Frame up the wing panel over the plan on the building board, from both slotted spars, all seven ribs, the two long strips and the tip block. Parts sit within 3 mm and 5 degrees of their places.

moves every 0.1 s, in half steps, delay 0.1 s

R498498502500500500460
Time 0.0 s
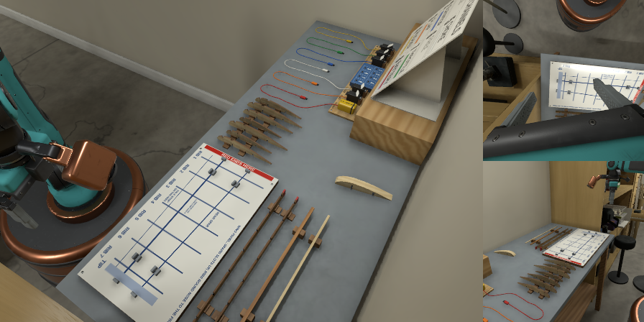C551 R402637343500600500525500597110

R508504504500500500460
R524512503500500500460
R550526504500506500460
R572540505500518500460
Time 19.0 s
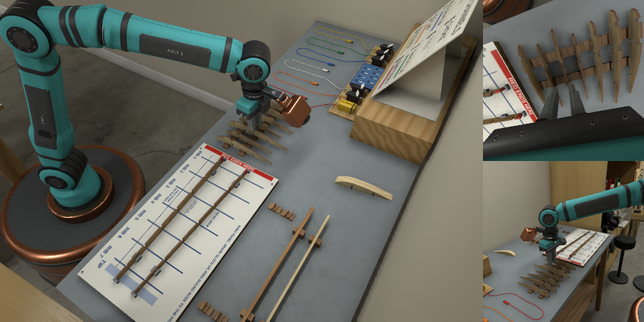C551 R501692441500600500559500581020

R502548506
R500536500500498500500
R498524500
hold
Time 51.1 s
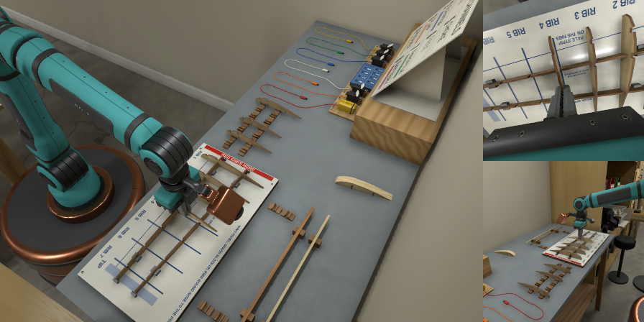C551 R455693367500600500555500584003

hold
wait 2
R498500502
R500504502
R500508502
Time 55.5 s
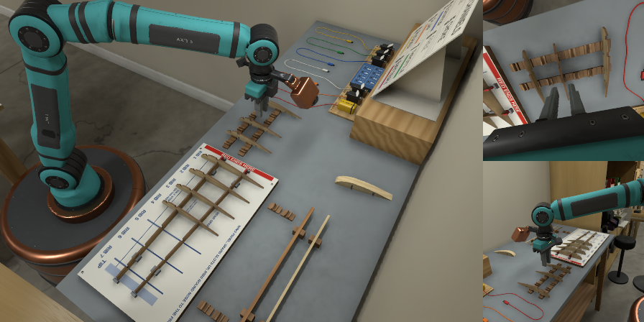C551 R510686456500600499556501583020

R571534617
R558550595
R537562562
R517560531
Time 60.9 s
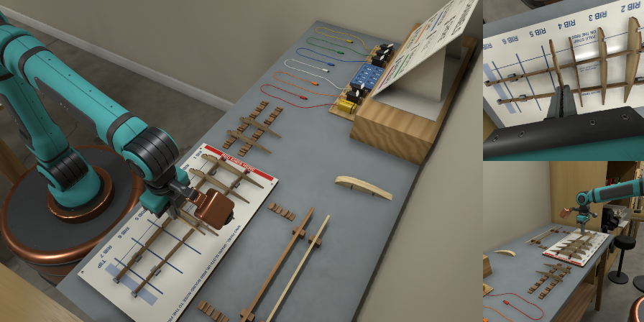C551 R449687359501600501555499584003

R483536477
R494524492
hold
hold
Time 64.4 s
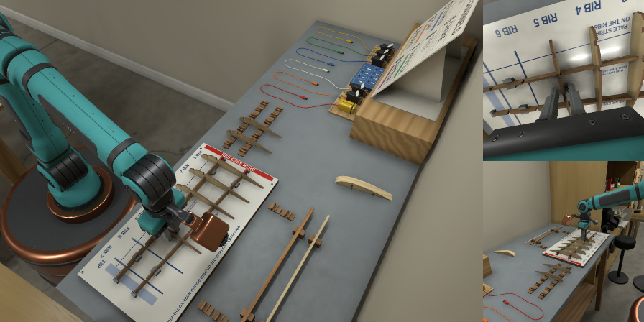C551 R447699355500600500555500584020

R504454510
R515432529
R533428557
R550440588
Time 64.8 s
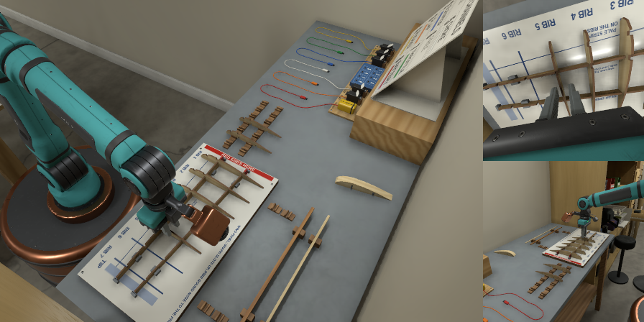C551 R448692357500600500555500584020

R565460609
R574478623
R576490629
R576496631
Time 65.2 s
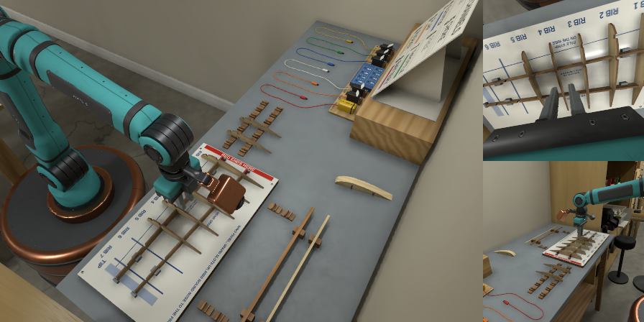C551 R458686373500600500555500584020

R576498631
R576498631
R576498631
R576498631
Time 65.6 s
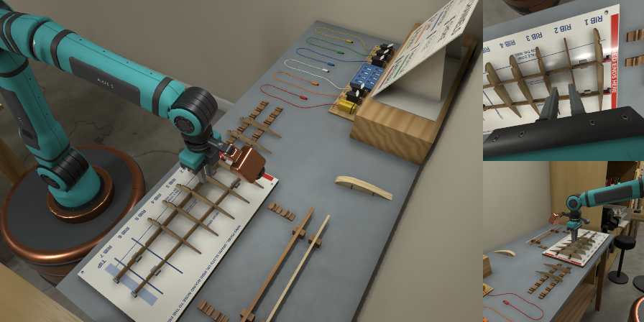C551 R471686395500600499555501584020

R576498631
R576498631
R576500631
R578506631
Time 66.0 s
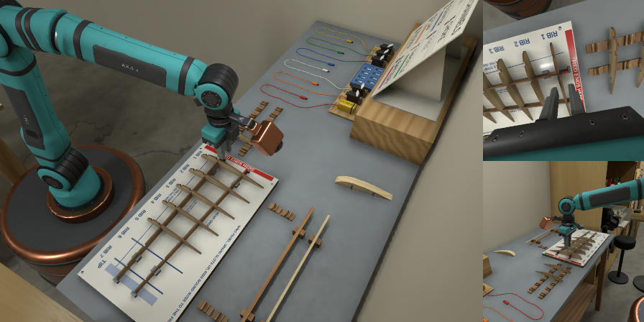C551 R482686415500600499555501584020

R574518625
R567536611
R552554590
R533562557
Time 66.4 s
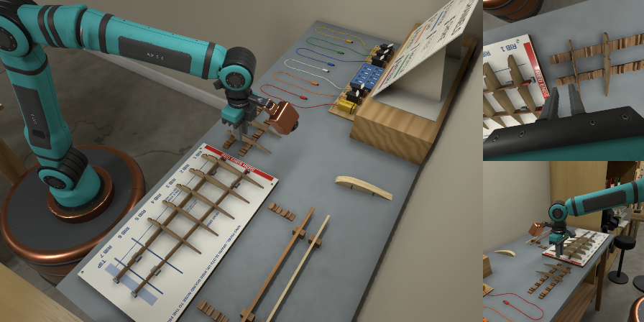C551 R493691433500600499555501584020

R515560529
R505548512
R500536502
R498522500
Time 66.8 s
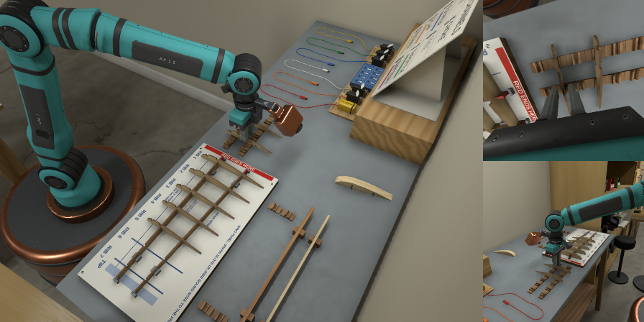C551 R495698437500600500555500584020

R498512500
R498506500
hold
hold
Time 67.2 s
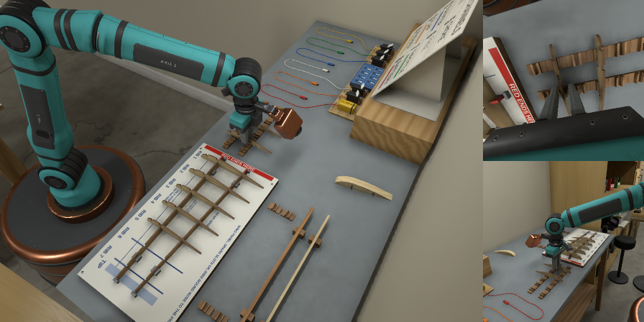C551 R495701437500600500555500584020

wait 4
R498496496
hold
hold
hold
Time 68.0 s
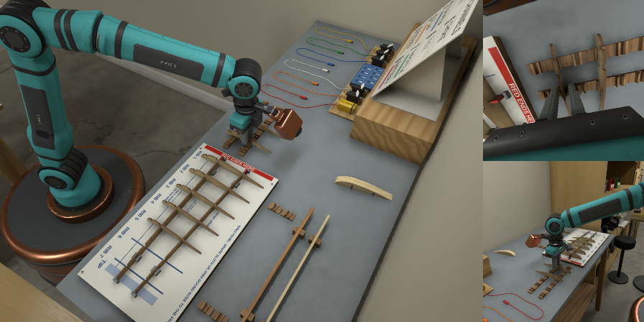C551 R495701436500600500555500584020

hold
R498498500500500500480
hold
hold
hold
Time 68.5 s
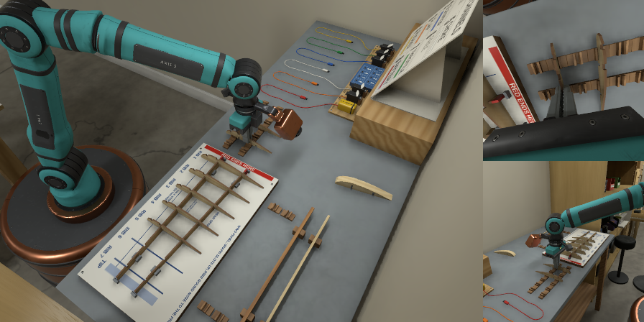C551 R495701436500600500555500584003

R498492500
R498478500
R496458496
R491430488
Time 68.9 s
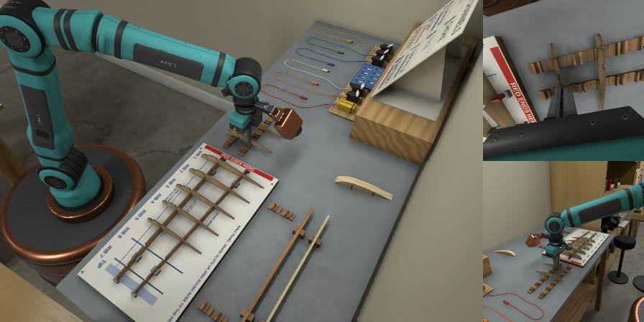C551 R495700436500600500555500583003

R479416469
R461414440
R442430413
R429454391
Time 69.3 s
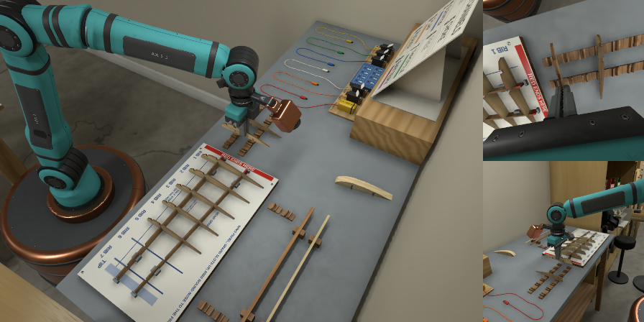C551 R491687429500600500555500584003

R423474381
R420488375
R420494373
R418496374
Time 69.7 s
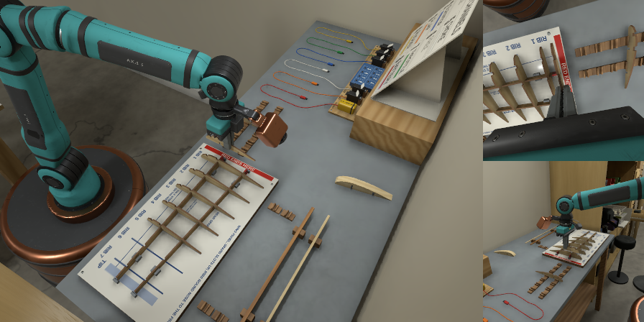C551 R481684413500600501555499583003

R418498374
R418498374
R418498374
R418498374
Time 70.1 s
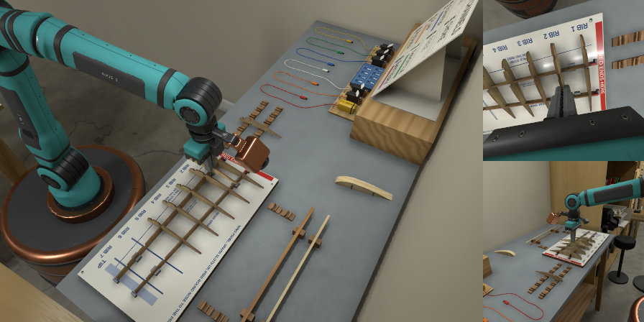C551 R469684393500600501555499584003

R418498374
R418498374
R418498374
R420498375
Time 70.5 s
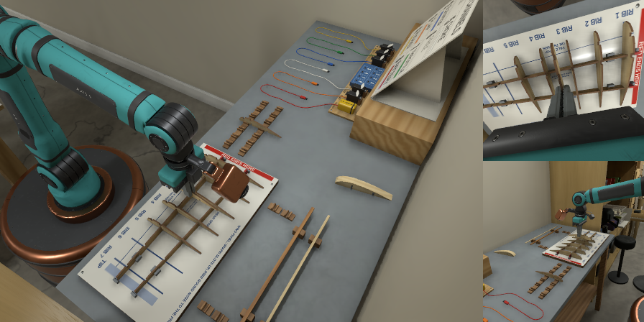C551 R457684374500600501555499583003

R420500375
R420504375
R425516383
R435532401
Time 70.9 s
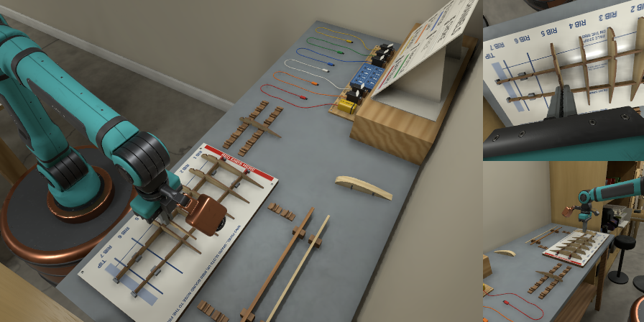C551 R445685354500600501555499583003

R451542426
R470544455
R485536479
R494522494
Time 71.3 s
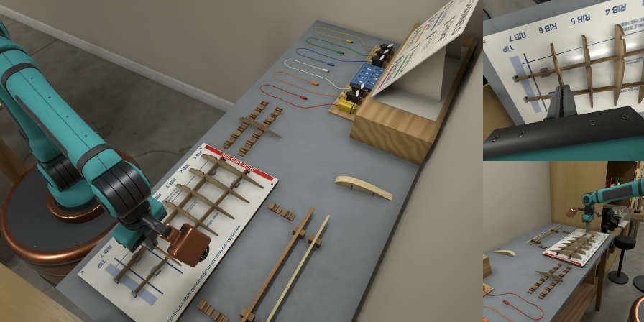C551 R438691343500600500555500583003

R498512500
hold
hold
hold
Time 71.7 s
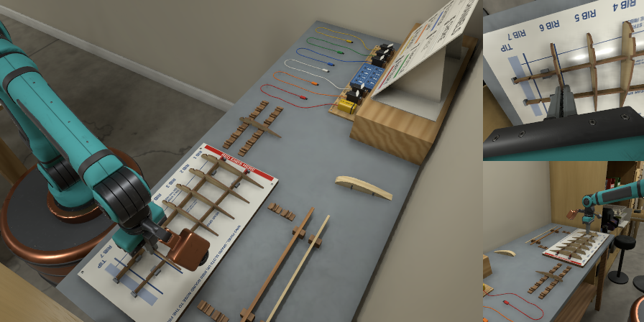C551 R438693342500600500555500584003

R498496502
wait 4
R500498504
hold
hold
R498496504
hold
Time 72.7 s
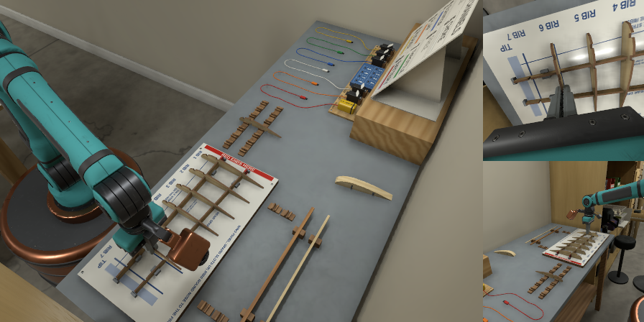C551 R438693342500600500555500584003

hold
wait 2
R500500502
R500504502
R500508500
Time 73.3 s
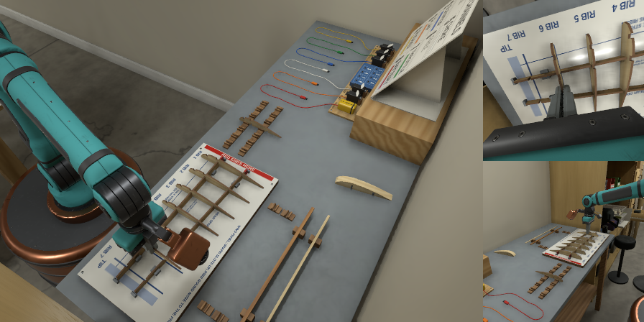C551 R438694342500600500555500584003

R500512502
R498512502
R498512502
R498512502
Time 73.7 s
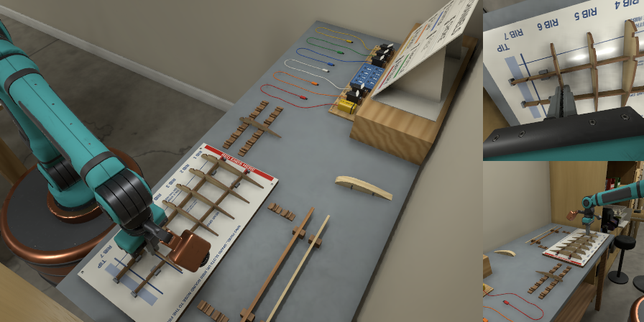C551 R438696342500600500555500584003

R498512502
R500512502
R500512502
hold
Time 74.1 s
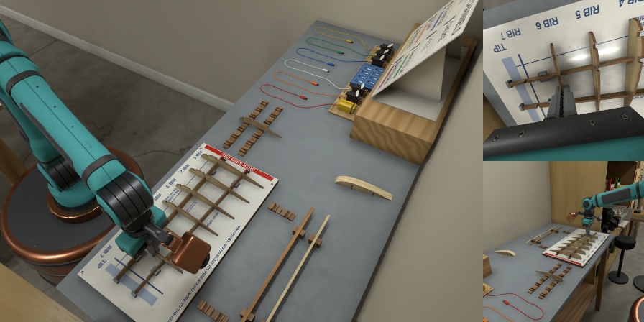C551 R438698342500600500555500584003

hold
hold
R498498502500500500517
hold
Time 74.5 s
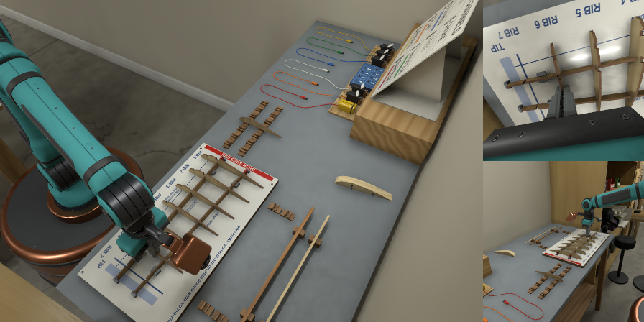C551 R438699342500600500555500584003

hold
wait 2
R498484502
R500466504
R509442520
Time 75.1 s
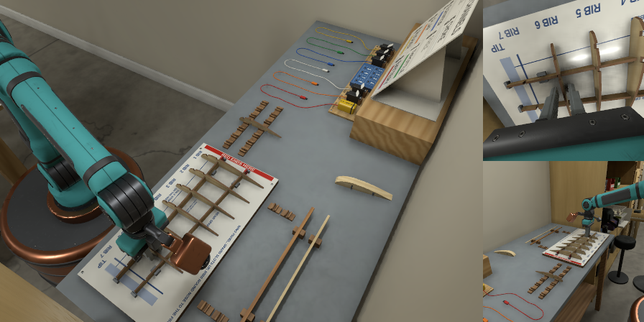C551 R438698342500600500555500584020

R524428541
R543434572
R558450597
R569470615
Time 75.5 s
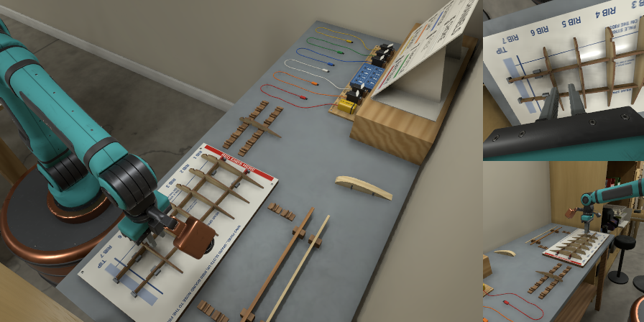C551 R442688349500600500555500584020

R576486625
R578492627
R578496629
R578498629
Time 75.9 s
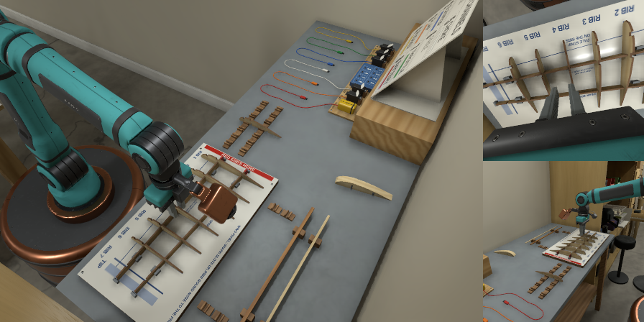C551 R453686367500600500555501584020

R576498631
R576498631
R578498631
R578498629
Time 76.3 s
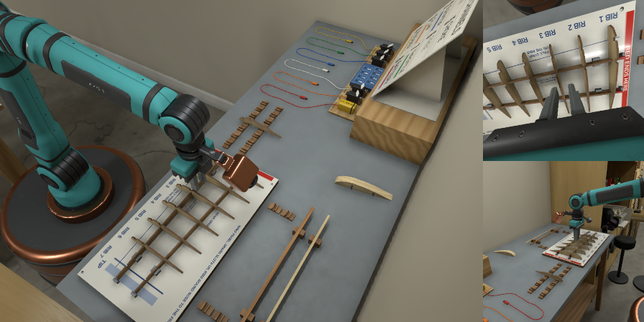C551 R465686387500600499555501584020

R578498629
R578498629
R578498629
R578498629
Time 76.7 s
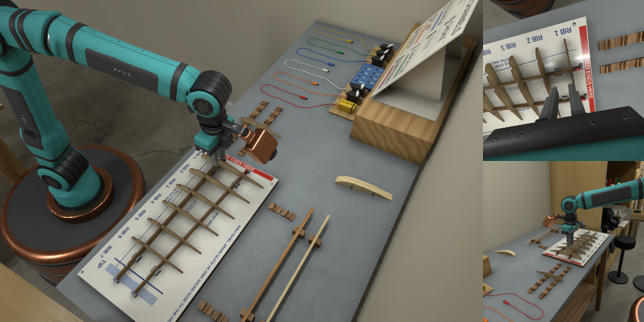C551 R478686409499600499555501584020

R578498629
R578498629
R578498627
R578504627
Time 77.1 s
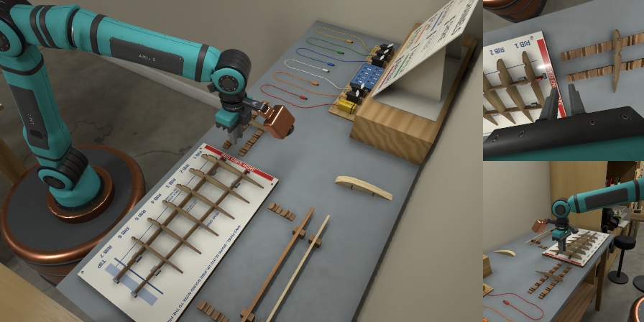C551 R489686426500600499555501584020

R578510625
R571528615
R561546599
R541560570
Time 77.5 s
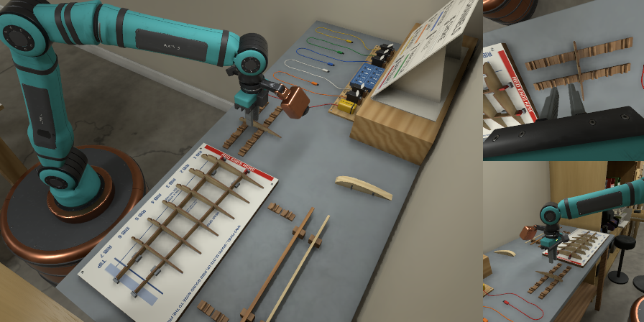C551 R502690447499600499555501584020

R524562541
R509554518
R502542506
R498528500
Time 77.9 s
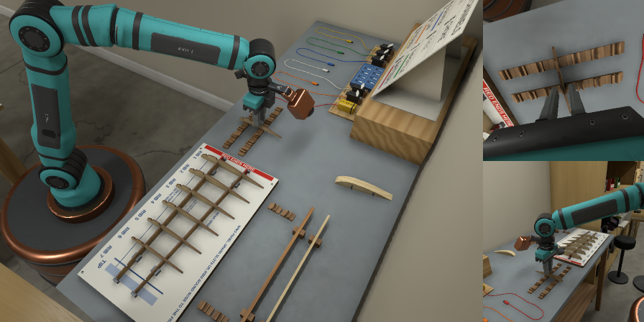C551 R505699452500600500555500584020

R498516498
R498506498
hold
hold
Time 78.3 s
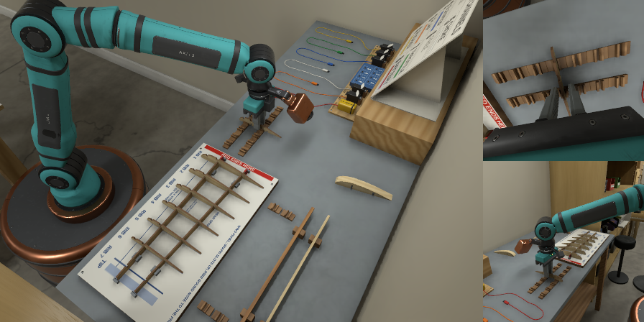C551 R505701452500600500555500584020

hold
hold
hold
R498498496
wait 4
